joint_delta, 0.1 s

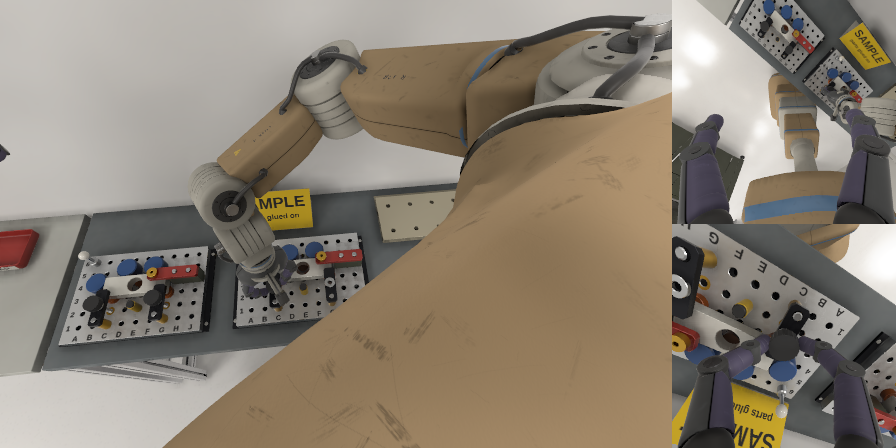R joints 66 12 -104 91 -72 -24 95, 298 -127 89, 0 -1 -100, 29 96 -1, 25, tips 0 -21 146, 0 21 146. L joints 147 -9 -135 74 -51 68 -95, 402 77 527, 0 0 -100, 0 -100 0, 126, tips 0 75 146, 0 -74 147. Torso joints 671. Base. Head -49 60. Camera 59 -51 724, 33 -37 -87, -75 -66 0

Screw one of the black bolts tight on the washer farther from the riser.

R498500506500495496779485t500515495i500480492 L500500500499500501500500
